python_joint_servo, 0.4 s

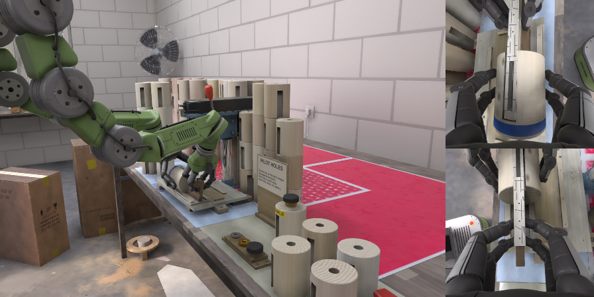R joints -1 11 18 70 64 -109 52, 565 -71 89, 13 49 -86, 97 -25 0, 4, tips 18 -10 144, 18 11 144, -18 10 144, -18 -10 144. L joints -2 7 44 33 61 -89 2, 595 39 79, 16 -56 -81, -91 23 -34, 76, tips 18 47 146, 18 -45 146, -18 -43 147, -18 46 147. Torso joints 736. Base. Camera -152 -965 466, 67 71 -22, 72 -69 -2
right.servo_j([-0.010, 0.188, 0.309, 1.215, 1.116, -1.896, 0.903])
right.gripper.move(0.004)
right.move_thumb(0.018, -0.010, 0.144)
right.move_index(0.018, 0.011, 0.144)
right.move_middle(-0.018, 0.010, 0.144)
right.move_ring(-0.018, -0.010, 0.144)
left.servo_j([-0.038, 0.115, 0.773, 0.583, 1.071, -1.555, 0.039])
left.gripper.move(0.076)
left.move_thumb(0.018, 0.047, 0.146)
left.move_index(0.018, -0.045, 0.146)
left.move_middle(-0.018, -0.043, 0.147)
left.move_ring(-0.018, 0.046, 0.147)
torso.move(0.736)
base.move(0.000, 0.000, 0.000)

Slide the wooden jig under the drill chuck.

right.servo_j([-0.012, 0.190, 0.306, 1.211, 1.111, -1.890, 0.904])
right.gripper.move(0.000)
right.move_thumb(0.018, 0.027, 0.116)
right.move_index(0.018, -0.039, 0.098)
right.move_middle(-0.018, -0.039, 0.098)
right.move_ring(-0.018, 0.039, 0.099)
left.servo_j([-0.038, 0.113, 0.779, 0.584, 1.073, -1.559, 0.043])
left.gripper.move(0.082)
left.move_thumb(0.018, 0.050, 0.146)
left.move_index(0.018, -0.048, 0.146)
left.move_middle(-0.018, -0.047, 0.147)
left.move_ring(-0.018, 0.049, 0.147)
